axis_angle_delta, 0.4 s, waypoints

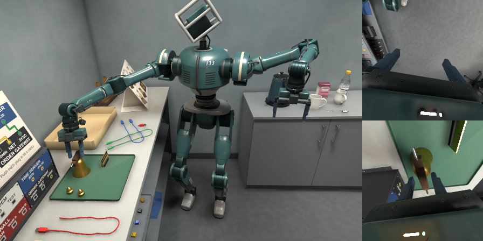R 651 -435 105, 25 10 -96, -38 93 0, 43. L 295 454 236, 0 0 -100, 0 100 0, 110. Base. Camera 1318 325 750, -82 -30 -49, -32 95 -4

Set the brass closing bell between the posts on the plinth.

right position: 0.0 0.0 -0.8
base: 0.0 0.0 0.0
